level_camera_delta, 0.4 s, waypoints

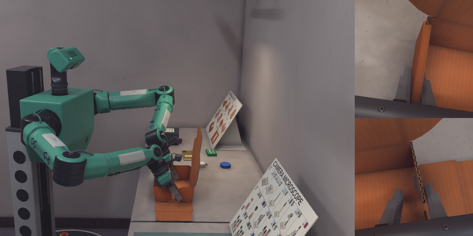R 19 727 1507, 55 83 0, 4 -3 -100, 35. L 9 736 1724, 48 88 0, 2 -1 -100, 10. Base. Camera 757, 1 26 97, 100 -2 0

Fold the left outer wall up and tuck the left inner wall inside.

R501501500500501500500 L499522501499501497498 B500500500
